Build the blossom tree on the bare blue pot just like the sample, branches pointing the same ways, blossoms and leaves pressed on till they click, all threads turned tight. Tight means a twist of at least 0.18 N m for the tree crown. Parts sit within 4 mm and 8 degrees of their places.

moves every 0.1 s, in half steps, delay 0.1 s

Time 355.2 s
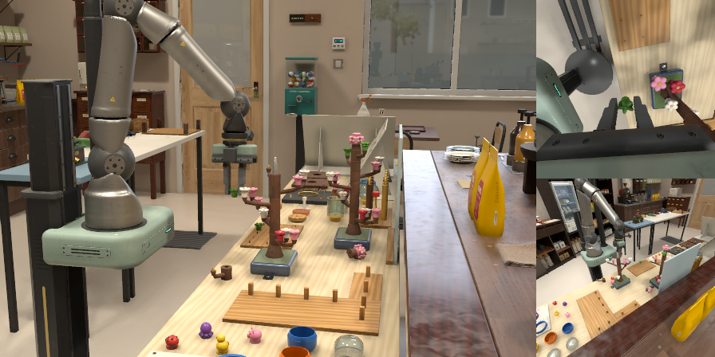C511 R480587645499600490596498471026e412471635

R552420477497494503500
R558428465497494503500
R559440456496494501500
R558450452498494501500
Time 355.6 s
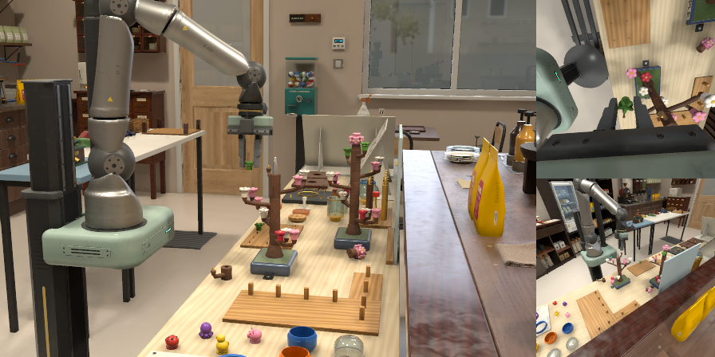C511 R490569641498599488597499476026e412471635

R545468458
R532482469500498500500
R517494486
hold
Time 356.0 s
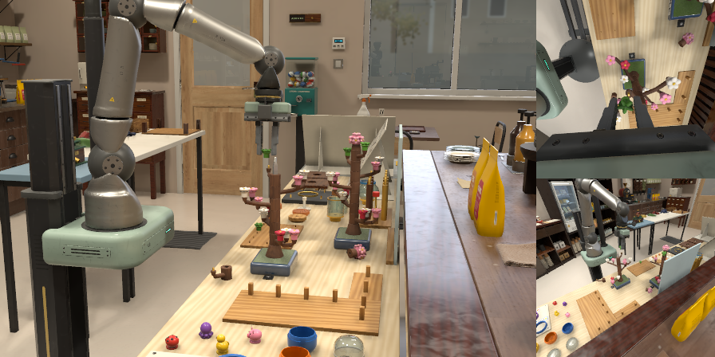C511 R501561632497599487598500479026e417472635

hold
hold
R500508500491500499500
R502516499485500499500
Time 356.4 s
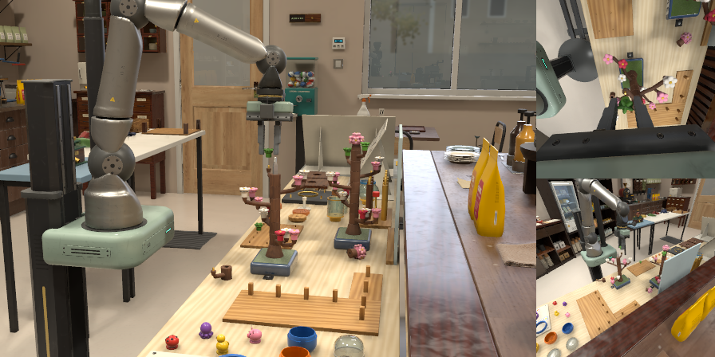C511 R501561632498599486598499479026e418472635

R503522501484500497500
R503522501486500496500
R500522500
R500522500
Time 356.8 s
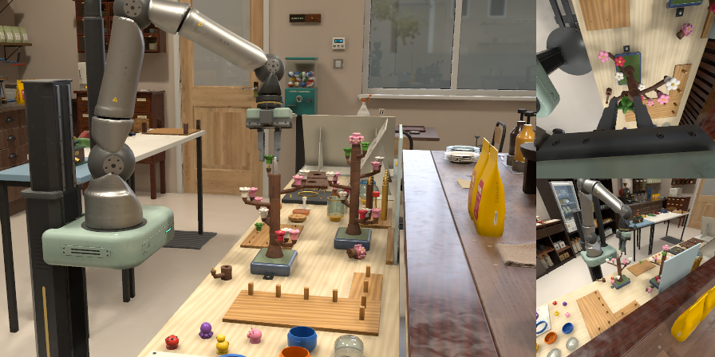C511 R502566632500597476598495480026e419472637

R500522500500500500500
R500520500
R502524499
R501526497
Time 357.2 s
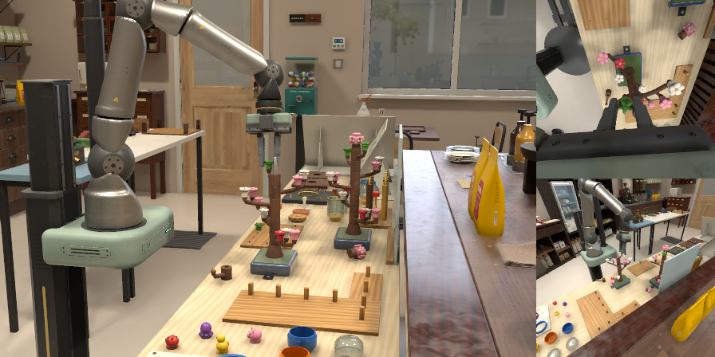C511 R501569632500597475598495479026e421472637

R501526497
R501522497
R501514497
R501502497
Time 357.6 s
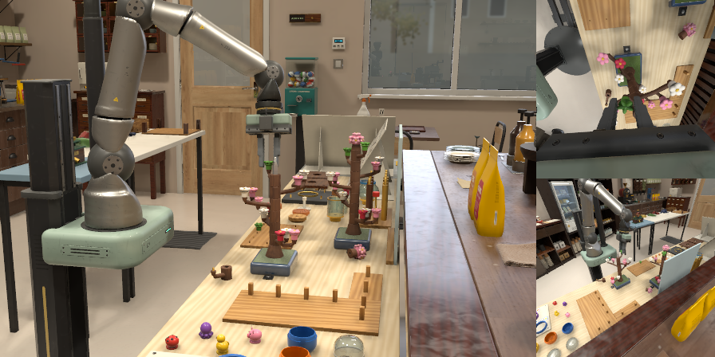C511 R501569632500597475598495480026e421473637

R501492497
R502484499
R500484500
hold
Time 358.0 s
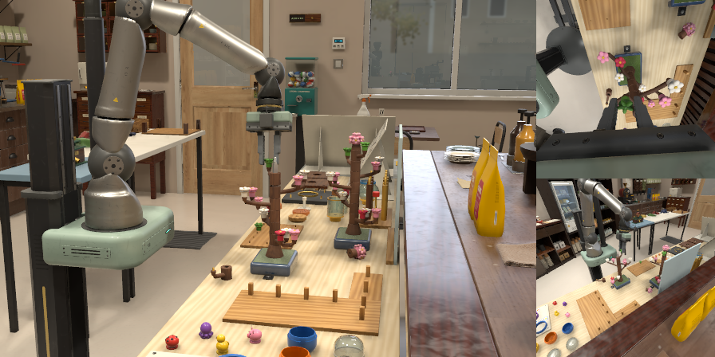C511 R501567632499597476598495479026e420473637

hold
hold
R503506501
R503512501497500499510
R502510499498500501509
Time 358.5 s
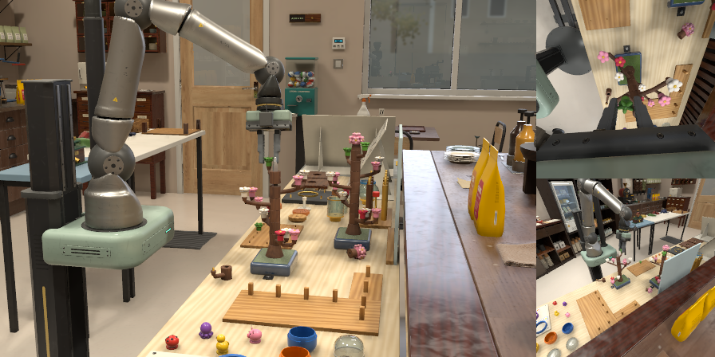C511 R501567632500597476598495479026e420472637

R500510500500500500500
hold
hold
hold
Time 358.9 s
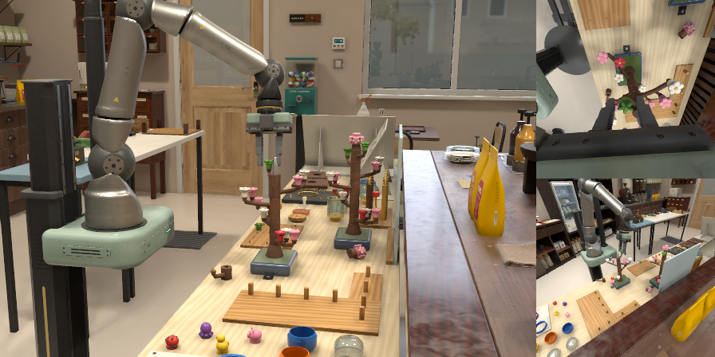C511 R501568632500597475598495479035e420473637

R500496500
R500482500
R499466498
R496452493504500499500
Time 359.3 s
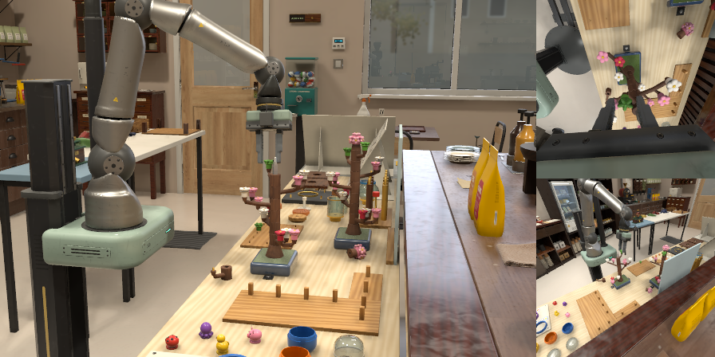C511 R502565632500597475598495479035e420472637

R489448487507502496509
R478466471515504493500
R468490458522506491500
R459516444530508490500
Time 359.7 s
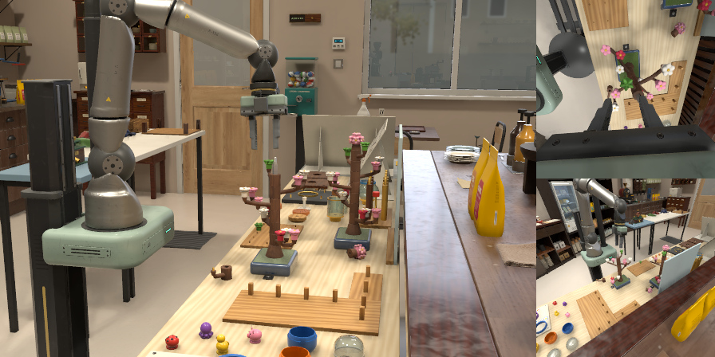C511 R498557627503599483597493477044e412471634

R455532437534508489500
R457546436535510491500
R457554438535510491500
R462562441535510491500
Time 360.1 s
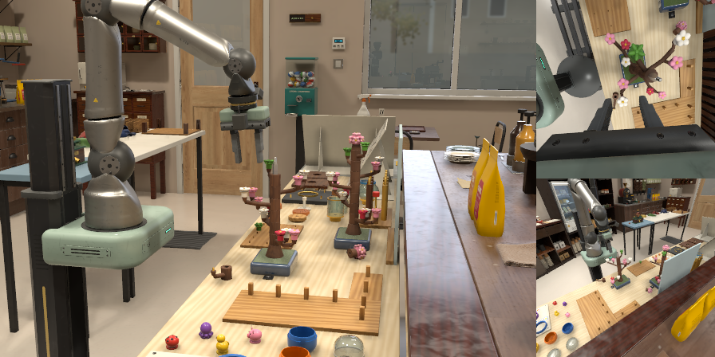C511 R489565614510599509595493468044e402471629

R464568446535510491500
R471572457533508492500
R476574464534506489500
R478578469534508487500
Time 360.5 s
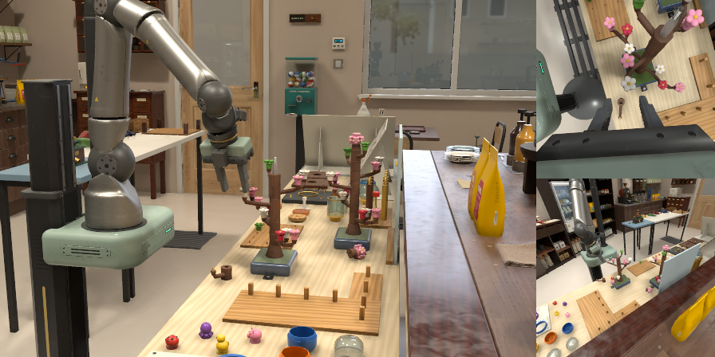C511 R481580603519592533592496460044e410471628

R479580473533508485500
R479578479533508485500
R480580483533508485500
R482586489531510486500
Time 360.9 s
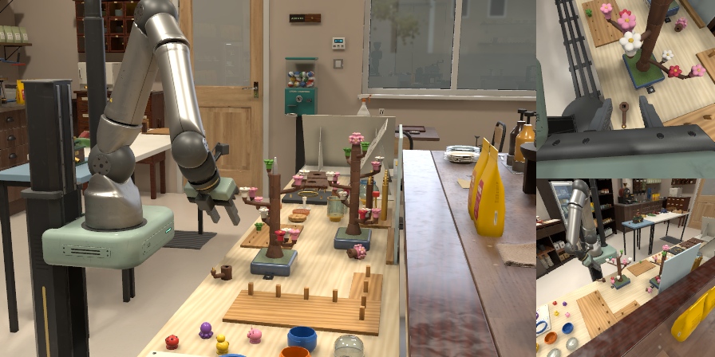C511 R476597598531578554588498453044e435478619

R486588494527510487500
R494572502520506491500e571574427
R500550506511502494500e548552459
R502526508e522524483
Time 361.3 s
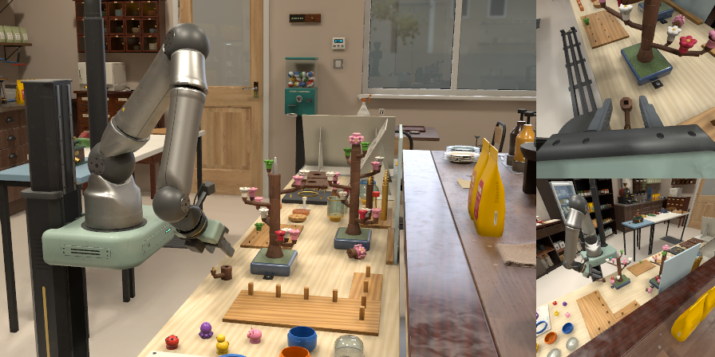C511 R474614597540564566585500448044e455494600

R501508502
hold
R500500500
R501502502
R504518507
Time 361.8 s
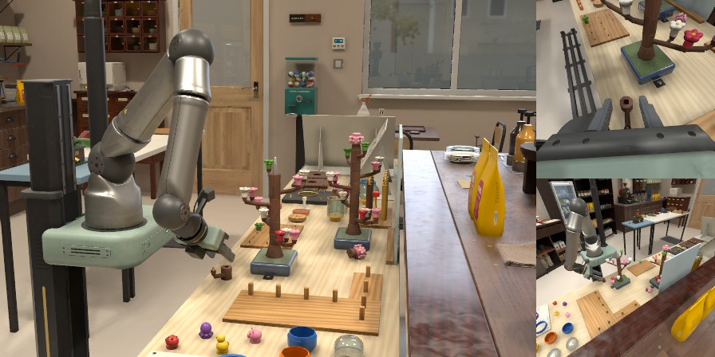C511 R474617597540564566585500448044e458498597

R511534513
R512544517
R512546519
R509538514
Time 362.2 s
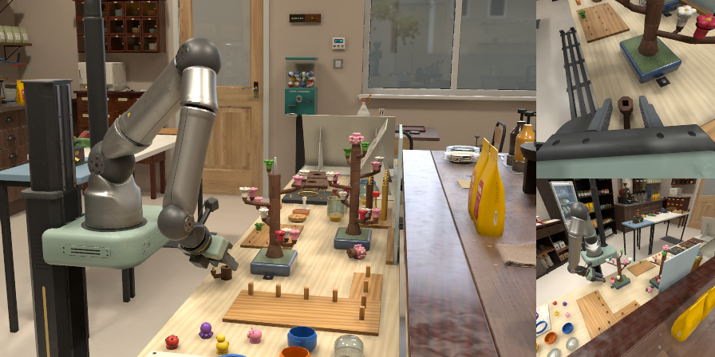C511 R476623600540564566585500448044e462502595

R505524509
R502510506
hold
R500500500
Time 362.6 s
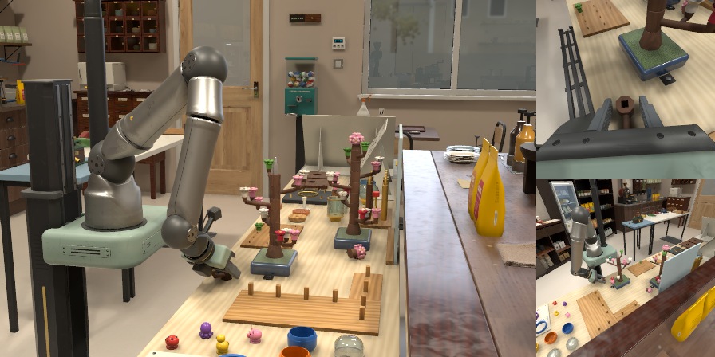C511 R478629602540564566585500448044e466507594

R500500500500502500460
R500500500500502500460
R500500500500500500461
hold
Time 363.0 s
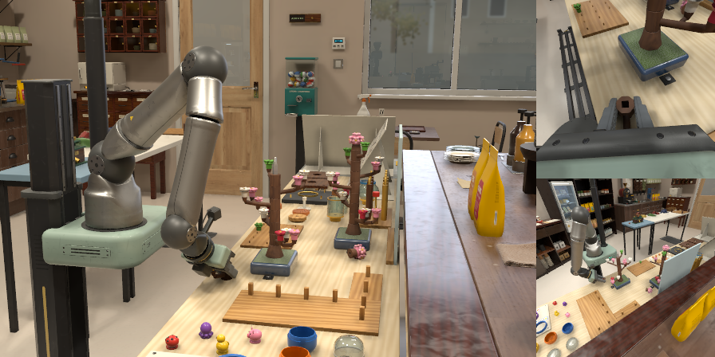C511 R478629602541564565585500447026e466507594

hold
hold
R496482495
R494460489
R497432484500494500500
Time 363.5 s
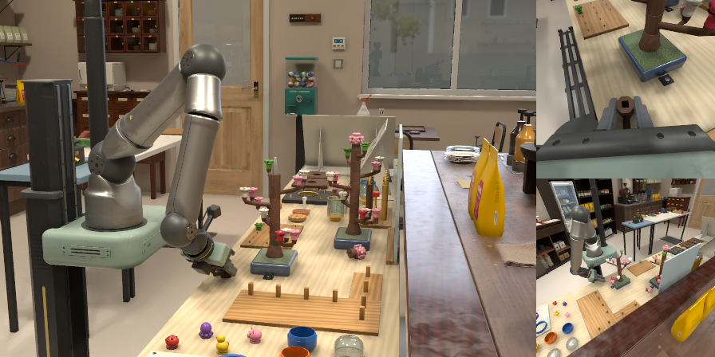C511 R477626602541564565585500447026e465506594

R502412479498488501500e454438546
R511400482496482501500e451436556
R524398490498476501500e452442555
R533398498497470499500
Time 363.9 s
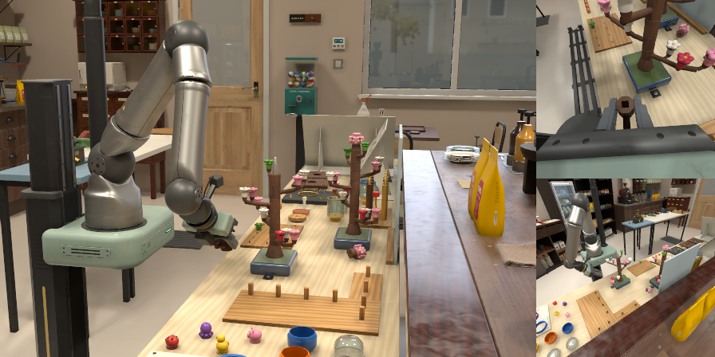C511 R479606598533565568590499457026e455493603

R537400505497468499500
R542402512496466499500
R544404520497464499500
R543406530500464500500
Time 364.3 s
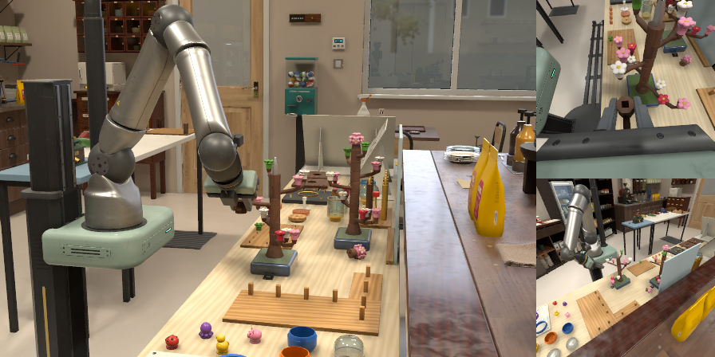C511 R487584599516567572598498481026e446483613

R543410537500464500500
R544416547502464499500
R545422557503464501500
R544430566505464503500
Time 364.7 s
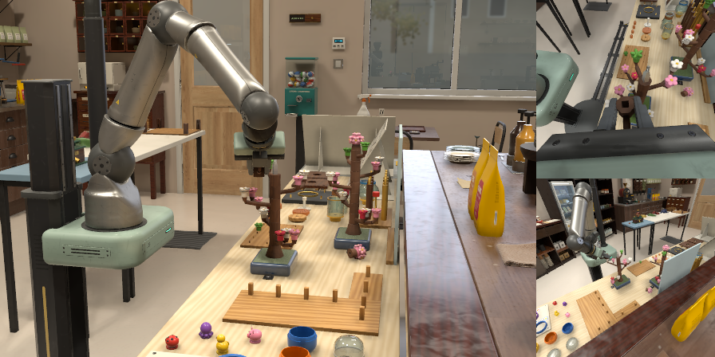C511 R495567607498568574600498505026e443481619

R540440567508468504500
R529466552508478504500
R517492534505486503500
R507502517
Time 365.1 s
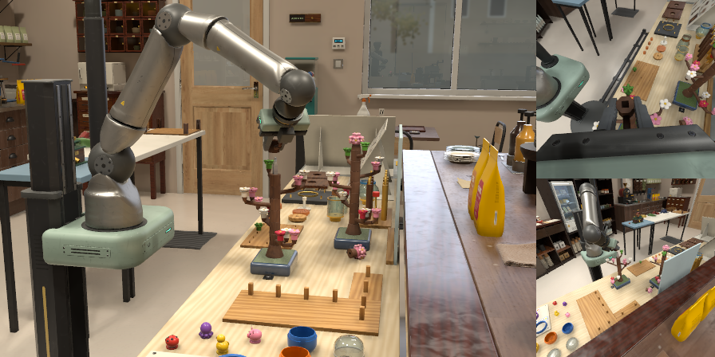C511 R504554621478564573596500529026e446482623

hold
R500500500
hold
R500502500500500500505
R500510500
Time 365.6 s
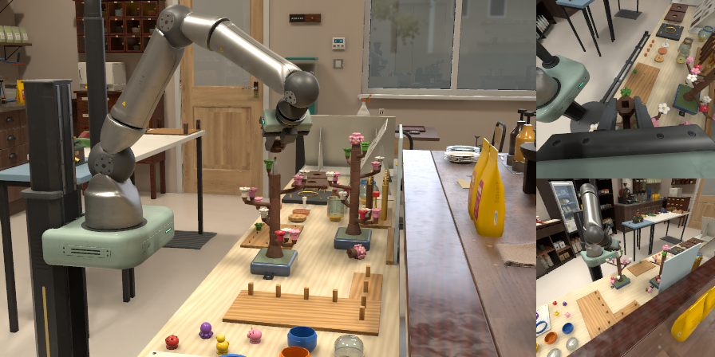C511 R505555622477564573595500530026e447483624

R500520500503498501500
R498526501
R498528501
R500526500
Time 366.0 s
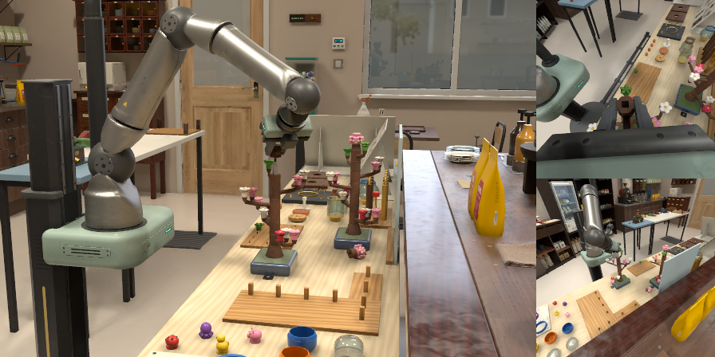C511 R505558622476563574595500531026e449484623

R502528499e514508504
R500528500e514508506
R498526501
R500524500
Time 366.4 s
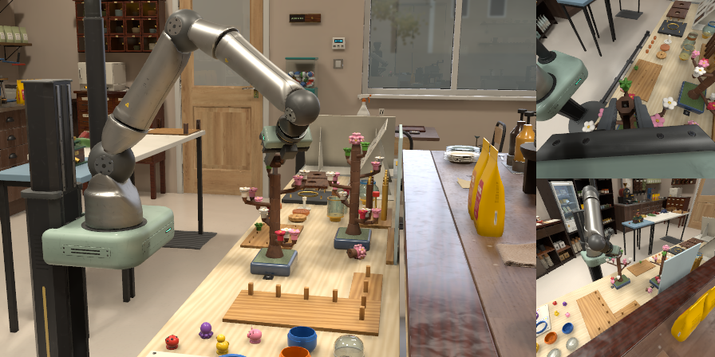C511 R504564622476563574595500531026e452485624

R500520500
R500512500
R500504500500500500512
hold
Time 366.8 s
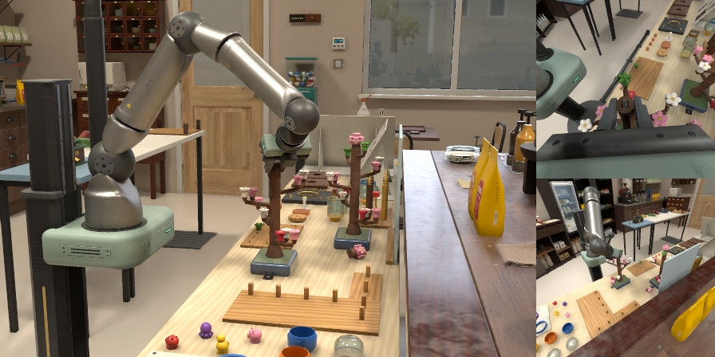C511 R504568622476563574595500531026e454487623

hold
R500498500
hold
hold
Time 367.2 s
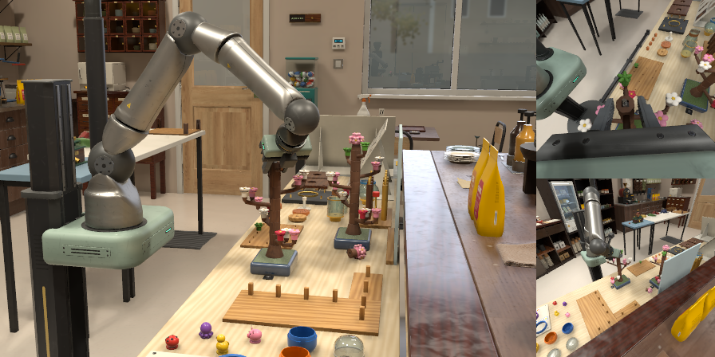C511 R504569622476563574595500531038e454487623

hold
R504488486
R509476474
R510468472497500499500
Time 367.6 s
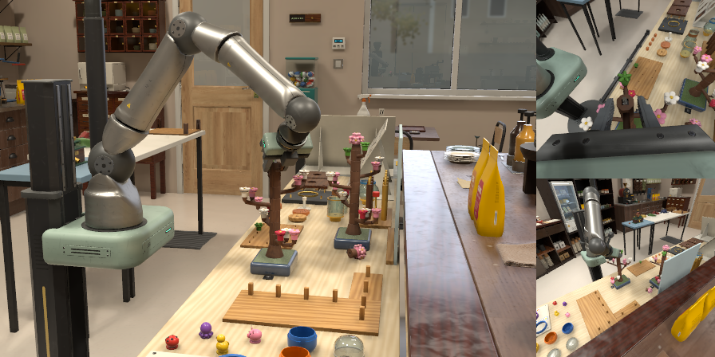C511 R505567620476563574595500531038e454487623

R505466484496500499506
R495466518489500497500
R486470555482502495500
R481482584475504493500
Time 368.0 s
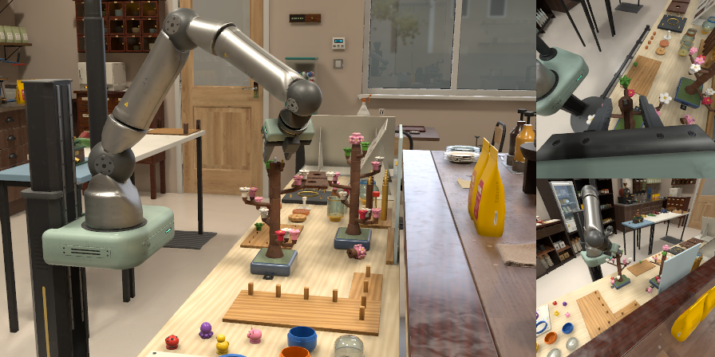C511 R505559621477568570595501531044e451485624

R478500595468506493500
R479520599466508492500
R482536596467508489500
R487550592467506489500
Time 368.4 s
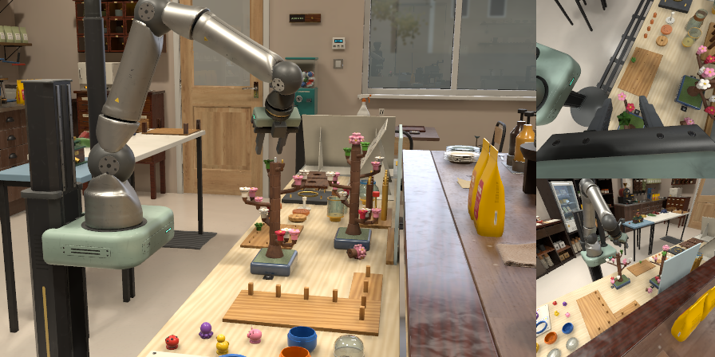C511 R500561642485584553597502526044e433476633

R487556590465502490500
R488560588468498491500
R491562583470496491500
R493566582474498491500
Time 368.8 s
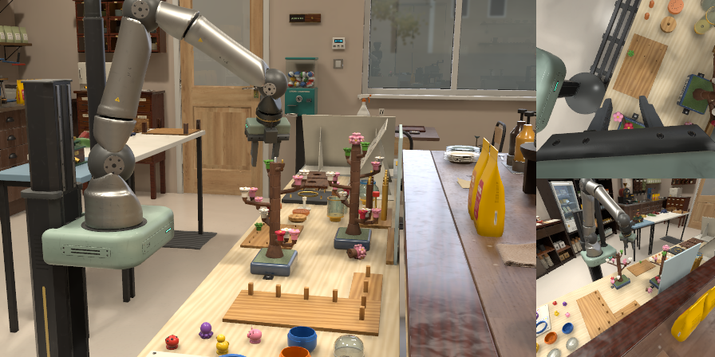C511 R498574661491595531597501525044e424473638

R493568582477498493500
R492572580479500494500
R492574580484502495500
R493576578486504494500
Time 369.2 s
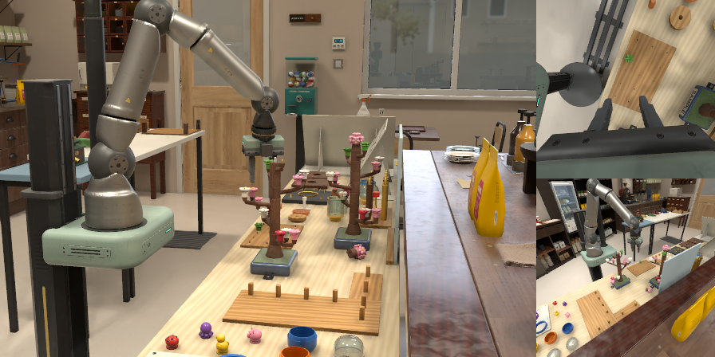C511 R496587677495599515597500526044e429476647

R495578575486504496500
R494584567486504496500
R495586556489504497500
R497572537495504497500
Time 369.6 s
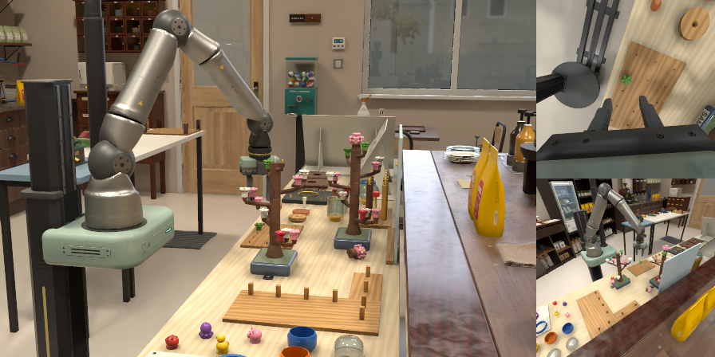C511 R494608695499600503597500523044e438483662

R499554517497502499500
R500528506
hold
hold
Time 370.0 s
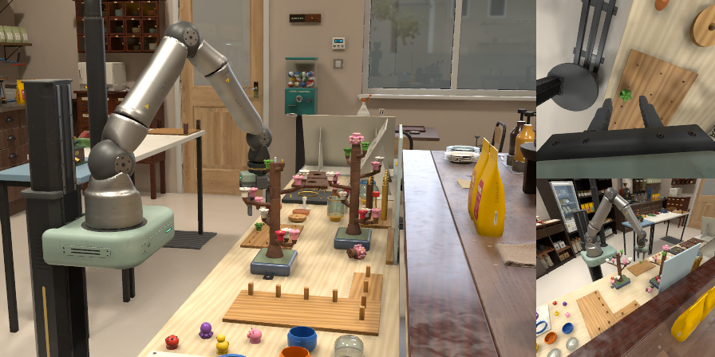C511 R494618699500600500598500522044e443489671

hold
R500514500
R501530497
R501540497
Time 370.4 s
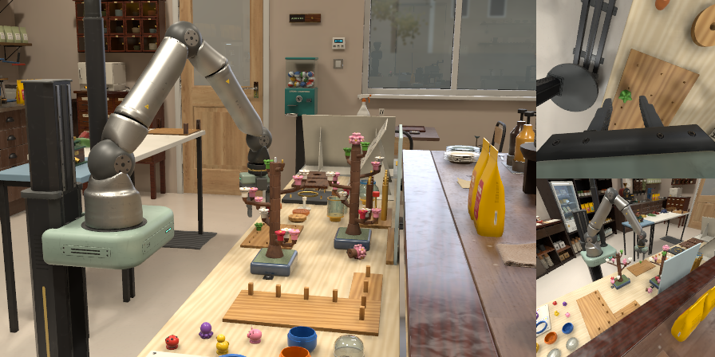C511 R494618699500600501598500522044e444490672

R500542500
R499534503
R500522500
R500512500
